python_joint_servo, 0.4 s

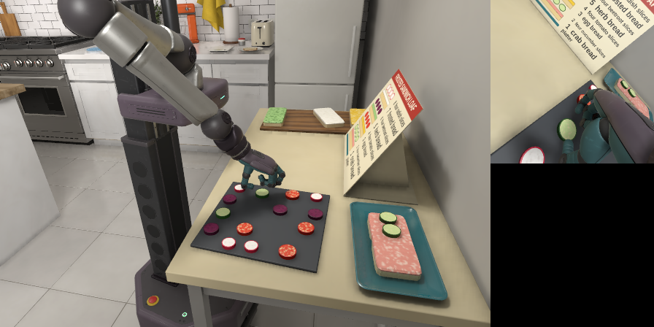R joints 81 67 44 128 24 -8 -113, 374 -98 27, 0 0 -100, 87 50 0, 30, tips 16 16 107, 16 78 108, 6 44 74, -10 40 66, -22 39 59. Torso joints 767. Base. Camera 683 -800 522, -40 78 -47, 90 44 -4
arm.servo_j([1.408, 1.167, 0.776, 2.236, 0.415, -0.144, -1.980])
arm.gripper.move(0.030)
arm.move_thumb(0.016, 0.016, 0.107)
arm.move_index(0.016, 0.078, 0.108)
arm.move_middle(0.006, 0.044, 0.074)
arm.move_ring(-0.010, 0.040, 0.066)
arm.move_little(-0.022, 0.039, 0.059)
torso.move(0.767)
base.move(0.000, 0.000, 0.000)

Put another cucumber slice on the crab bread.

arm.servo_j([1.412, 1.260, 0.754, 2.204, 0.396, -0.181, -2.029])
arm.move_ring(-0.010, 0.040, 0.065)
arm.move_little(-0.021, 0.039, 0.059)
torso.move(0.769)
